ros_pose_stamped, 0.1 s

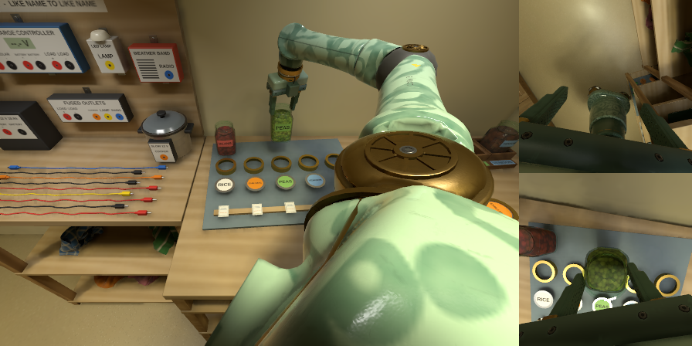R 372 -697 203, 15 -12 -98, -60 -80 1, 65. L 570 149 186, -3 0 -100, 0 -100 0, 110. Base. Head -59 45. Camera 88 -71 580, 36 -61 -70, -86 -51 0
right_pose: {position: {x: 0.3721, y: -0.6966, z: 0.2026}, orientation: {x: 0.945, y: -0.312, z: 0.091, w: 0.034}}
right_gripper: {position: 0.0646}
left_pose: {position: {x: 0.5704, y: 0.1485, z: 0.1857}, orientation: {x: -1.000, y: 0.000, z: 0.017, w: 0.001}}
left_gripper: {position: 0.1100}
base: {forward: 0.0000, left: 0.0000, turn_left: 0.000}
head: {pan: -1.035, tilt: 0.779}

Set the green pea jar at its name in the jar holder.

right_pose: {position: {x: 0.3279, y: -0.7118, z: 0.2289}, orientation: {x: 0.946, y: -0.310, z: 0.092, w: 0.035}}
right_gripper: {position: 0.0535}
left_pose: {position: {x: 0.5699, y: 0.1491, z: 0.1859}, orientation: {x: -1.000, y: 0.000, z: 0.016, w: 0.001}}
base: {forward: 0.0001, left: 0.0001, turn_left: 0.000}
